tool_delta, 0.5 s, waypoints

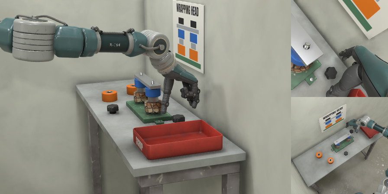R 87 400 1351, 0 100 -1, 80 0 60, 96, tips 15 -11 123, 23 104 125, 6 97 127, -10 40 66, -21 39 59. Base. Camera 455, -1 26 96, 100 3 0

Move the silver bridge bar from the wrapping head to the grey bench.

R508500469500501507483t499513501i501489501m500496499r500501499l501500500
